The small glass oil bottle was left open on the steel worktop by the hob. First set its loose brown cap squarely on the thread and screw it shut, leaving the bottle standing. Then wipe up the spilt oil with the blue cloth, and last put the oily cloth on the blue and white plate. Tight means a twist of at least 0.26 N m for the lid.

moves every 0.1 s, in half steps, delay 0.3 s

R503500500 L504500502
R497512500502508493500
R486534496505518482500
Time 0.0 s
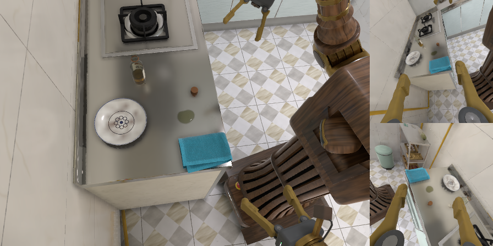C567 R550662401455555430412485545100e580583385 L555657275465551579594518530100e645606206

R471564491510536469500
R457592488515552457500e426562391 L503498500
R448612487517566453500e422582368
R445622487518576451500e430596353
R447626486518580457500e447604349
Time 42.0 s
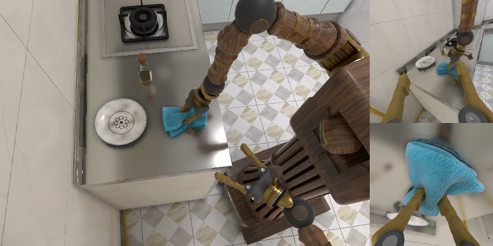C567 R510738362460591487532500405026e551613373 L540684304428519566568500574100e620666204

hold
R503500500499498499491
R504500499499498499491
R503500500500500500492
R503500500500500500493
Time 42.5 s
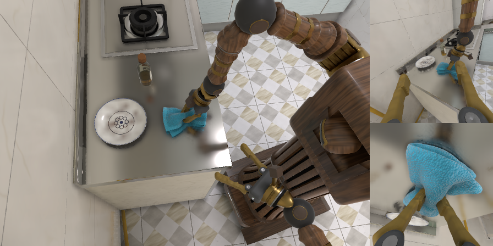C567 R510738362460591487532500405015e552613373 L540684304428519566568500574100e620666204

R501500501500500500493
R491502514500500500493
R483502529500500500493
R484502542
R496502547
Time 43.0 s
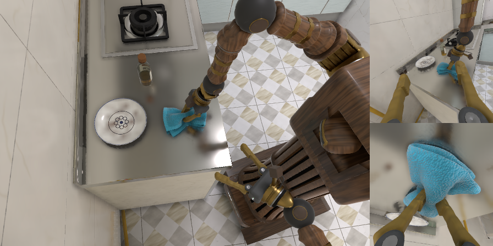C567 R509737362460591486532500405013e551613374 L540684304428519566568500574100e620666204

R519502539
R540502526
R551502503
R552502483
R537502464
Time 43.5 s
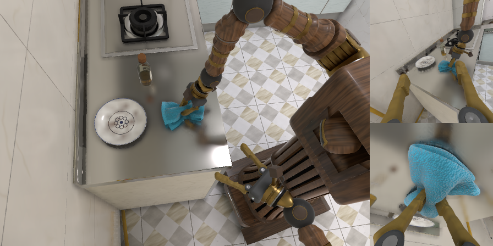C567 R509738370460590486532500405013e551613382 L540684304428519566568500574100e620666204

R518502451
R494502452
R472502460
R458502484
R455502503
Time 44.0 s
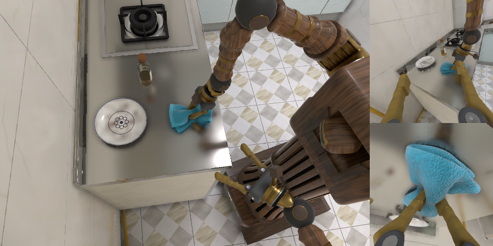C567 R515738363460591487532500405013e552612373 L540684304428519566568500574100e620666204

R468502512
hold
hold
hold
hold
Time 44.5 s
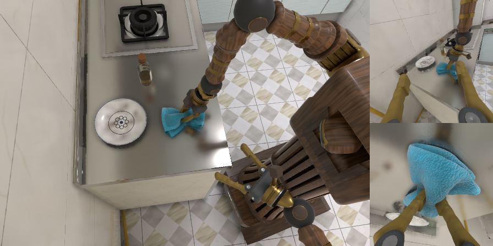C567 R507738362460591486532500405013e551613375 L540684304428519566568500574100e620666204

R502502520
R507502537
R523502541
R538502528
R543502499
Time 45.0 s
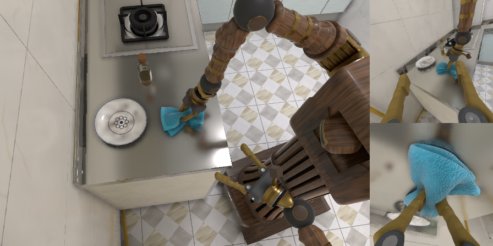C567 R507738364460591486532500405013e551613377 L540684303428519567568500574100e620666204

R531502475
R506502468
R483500472
R471484483499500501500
R468462488499504501500
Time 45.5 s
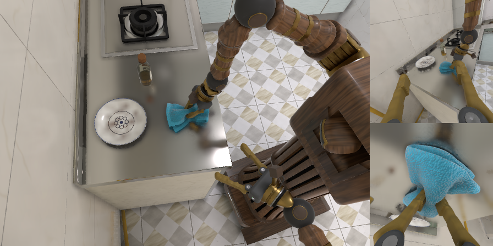C567 R512738364460591487532500405013e552612375 L540684304428519566568500574100e620666204

R462434494498506504500
R454412493498508504500
R438406494500510506500
R423410492500510506500
R406426491500512506500
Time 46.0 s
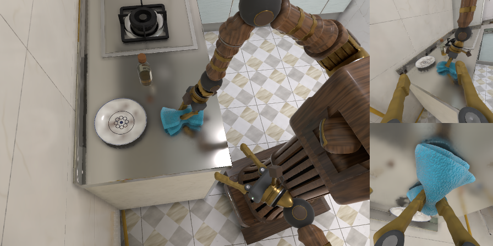C567 R505729361458590487530500405013e555607376 L540684304428519567568500574100e620666204

R393444489500512506500
R386468490500512506500
R383486490500510506500
R382498488498510507500
R382504488498510507500
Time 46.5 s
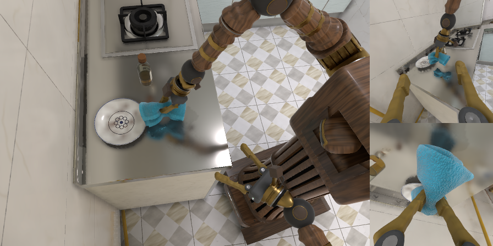C567 R484714359455589490523500403012e557604376 L540684304428519566568500574100e620666204

R387506488498510507500
R397506490
R421504493498508504500
R444502497
R470500500
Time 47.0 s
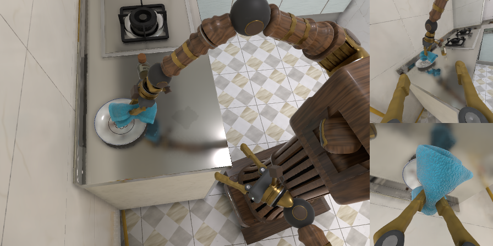C567 R458715356451587492517500402012e548620374 L540684304428519566568500574100e620666204

hold
hold
R507498502
R508498503501504501500
hold
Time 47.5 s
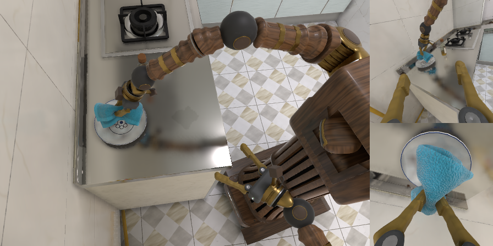C567 R449716355450586492515500401012e545628373 L540684304428519566568500574100e620666204

hold
hold
hold
hold
hold
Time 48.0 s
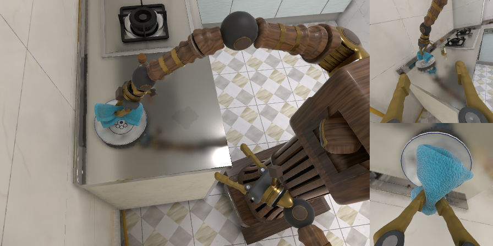C567 R450716355450586493515500401012e545627373 L540684304428519566568500574100e620666204

hold
hold
hold
hold
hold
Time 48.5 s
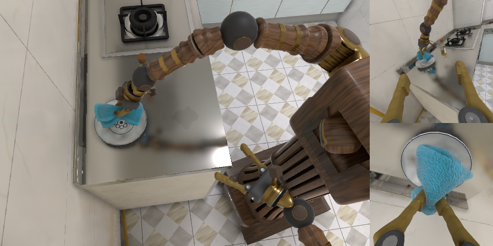C567 R450716355450586493515500401012e545627373 L540684304428519566568500574100e620666204

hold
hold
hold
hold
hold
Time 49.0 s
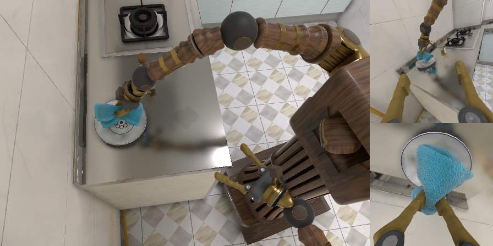C567 R450716355450586493515500401012e545627373 L540684304428519566568500574100e620666204

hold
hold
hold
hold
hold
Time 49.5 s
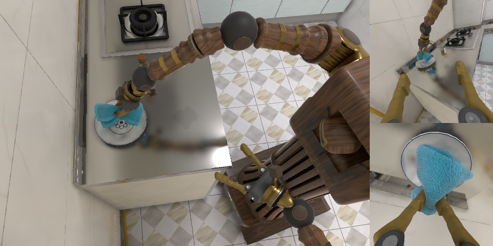C567 R450716355450586493515500401012e545627373 L540684304428519566568500574100e620666204

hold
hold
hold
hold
R504520502
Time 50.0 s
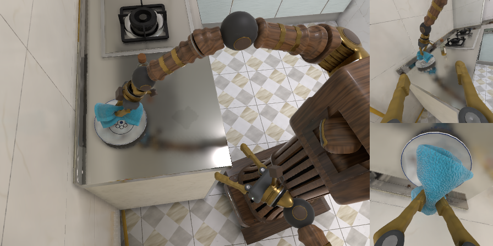C567 R450716355450586493515500401012e545627373 L540684304428519566568500574100e620666204

R501544501
R503564503
R503566503
R505560503
R507548502
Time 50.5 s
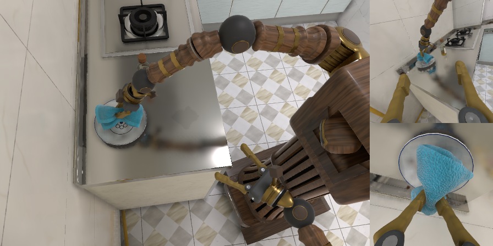C567 R449722355450586493515500401012e544633372 L540684304428519566568500574100e620666204

R507530502
R508512503
hold
hold
hold
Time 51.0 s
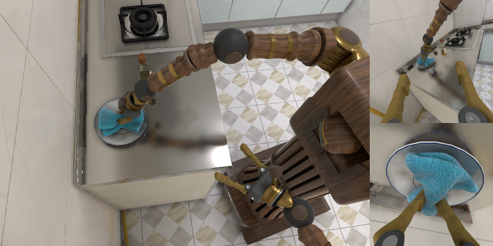C567 R449732355450586493515500401012e542641372 L540684304428519566568500574100e620666204

hold
hold
R507498505
hold
R507498505
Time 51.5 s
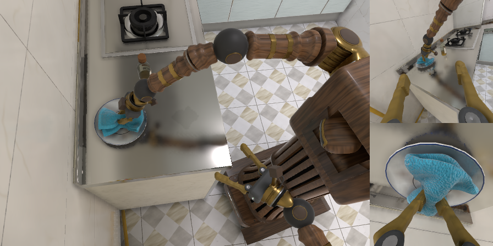C567 R449732355450586493515500401012e542641372 L540684304428519566568500574100e620666204

hold
hold
R508496503500500500533
hold
hold
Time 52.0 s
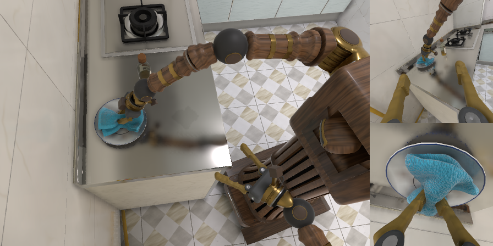C567 R449732356450586493515500401012e542641372 L540684304428519566568500574100e620666204

R507496502
hold
hold
R510486502500500500505
R513468502
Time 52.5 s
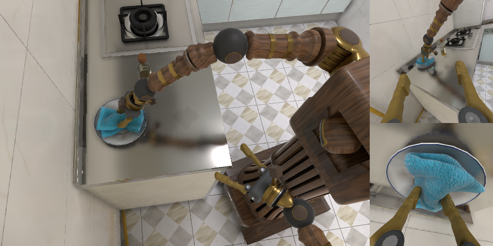C567 R449732356450586493515500401045e542641372 L540684304428519566568500574100e620666204

R518446502499500501510
R525426504
R532414506501500501511
R541408506
R552406507500500500514
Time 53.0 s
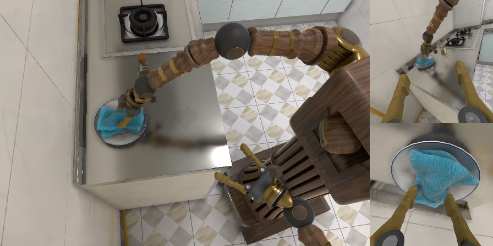C567 R450725356450586492515499401060e543633373 L540684304428519566568500574100e620666204

R563408510
R572412511500500500514
R573418512
R566430511501500499506
R552446510
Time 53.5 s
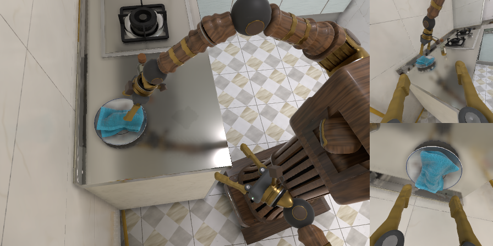C567 R461706358449586492515500401094e552611375 L540684304428519567568500574100e620666204

R535464506
hold
hold
R506498500
hold
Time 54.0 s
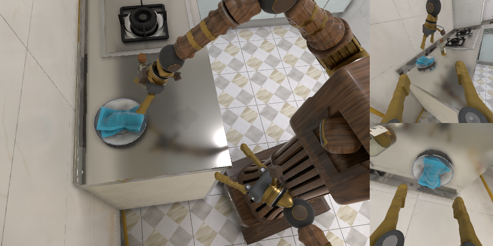C567 R470695359449586493515500401100e561599376 L540684304428519567568500574100e620666204

hold
hold
hold
hold
hold
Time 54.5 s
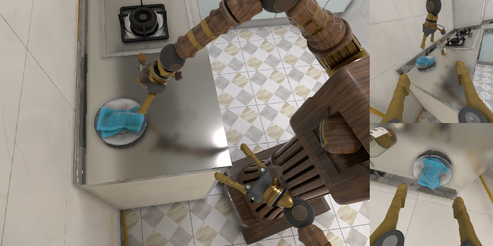C567 R471695359450586493515500401100e561599375 L540684304428519566568500574100e620666204

hold
hold
hold
hold
hold
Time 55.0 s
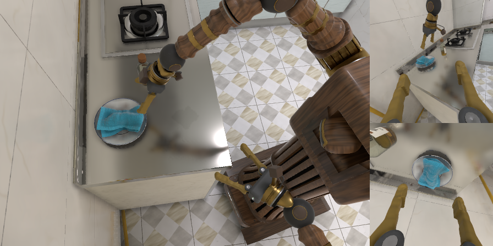C567 R471695359450586493515500401100e561599375 L540684304428519566568500574100e620666204

hold
hold
hold
hold
hold
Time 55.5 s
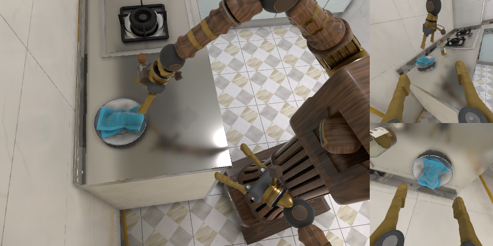C567 R471695359450586493515500401100e561599376 L540684304428519566568500574100e620666204

hold
hold
hold
hold
hold
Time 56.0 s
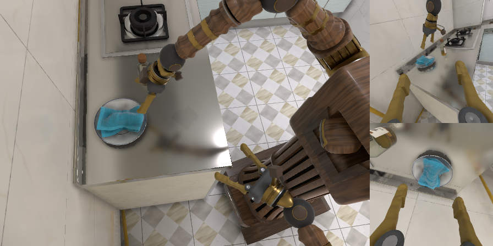C567 R471695359450586493515500401100e561599376 L540684304428519566568500574100e620666204

done
